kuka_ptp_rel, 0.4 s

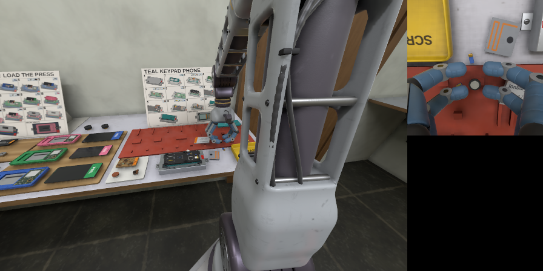R joints 37 7 120 -1 63 -95, 613 -227 28, -15 10 -98, 52 86 1, 19, tips 18 -18 131, 18 18 131, -18 18 131, -18 -18 131. Torso joints 157. Base. Head -41 34. Camera 313 132 368, 63 -54 -56, -66 -76 0

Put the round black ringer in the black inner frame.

PTP_REL {A1 0.03, A2 0.54, A3 0.51, A4 -0.01, A5 -1.05, A6 -0.01}
